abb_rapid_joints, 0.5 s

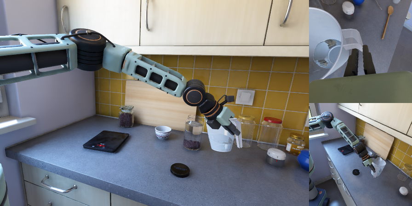R joints 58 72 -61 75 -99 -20 -46, -33 -825 160, -33 -69 -65, -93 14 33, 10. Torso joints 268. Camera -342 -321 374, 87 -44 -21, -44 -89 5
MoveAbsJ [57.7,72.4,-61.5,75.2,-99.2,-20.0,-46.3], vmax, fine, tool0;
g_MoveTo 10.3;
Set_torso [267.5];

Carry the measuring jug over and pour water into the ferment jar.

MoveAbsJ [70.3,73.4,-48.0,68.6,-82.2,-19.9,-62.7], vmax, fine, tool0;
g_MoveTo 0.1;
